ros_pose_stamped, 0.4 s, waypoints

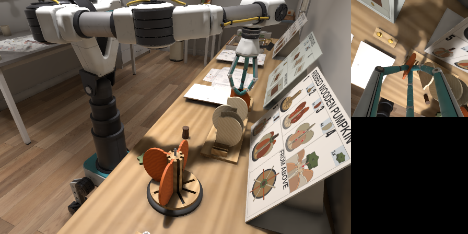R 606 132 924, 0 0 -100, 11 -99 0, 1, tips 0 -8 198, 4 5 198, -4 5 198. Camera 757 -675 1303, -40 75 -53, 88 48 1
pose: {position: {x: 0.6056, y: 0.1317, z: 0.9241}, orientation: {x: -0.998, y: -0.057, z: 0.000, w: 0.002}}
gripper: {position: 0.0010}
thumb: {thumb_x: 0.0000, thumb_y: -0.0081, thumb_z: 0.1985}
index: {index_x: 0.0040, index_y: 0.0049, index_z: 0.1981}
middle: {middle_x: -0.0038, middle_y: 0.0050, middle_z: 0.1977}

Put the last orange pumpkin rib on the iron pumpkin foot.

pose: {position: {x: 0.6059, y: 0.1252, z: 1.0644}, orientation: {x: -0.998, y: -0.057, z: 0.000, w: 0.001}}
gripper: {position: 0.0507}
thumb: {thumb_x: 0.0000, thumb_y: 0.0239, thumb_z: 0.1836}
index: {index_x: -0.0312, index_y: -0.0180, index_z: 0.1760}
middle: {middle_x: 0.0304, middle_y: -0.0179, middle_z: 0.1766}
